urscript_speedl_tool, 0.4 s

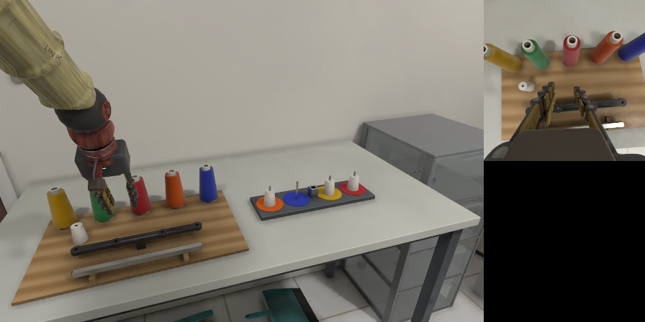R -300 385 599, -9 92 38, 97 0 24, 42. Camera 506, -1 43 90, 100 2 0

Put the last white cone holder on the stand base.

speedl(in_tool([-0.013, -0.216, 0.016, 0.09, 0.00, -0.23]), a=5)
rq_move(174)
